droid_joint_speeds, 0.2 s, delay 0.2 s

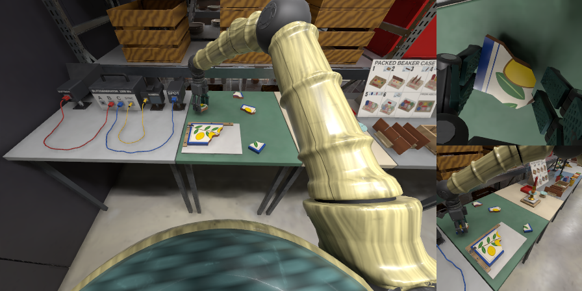R joints 118 2 29 65 -31 -60 -23, 932 -24 46, 0 0 -100, 79 -61 0, 69. Torso joints 529. Camera 129 -11 576, 66 -9 -74, -14 -99 0

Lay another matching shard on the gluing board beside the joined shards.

[0.39, 0.22, -0.01, 0.90, -0.19, 0.38, -0.13, 0.52, 0.000]
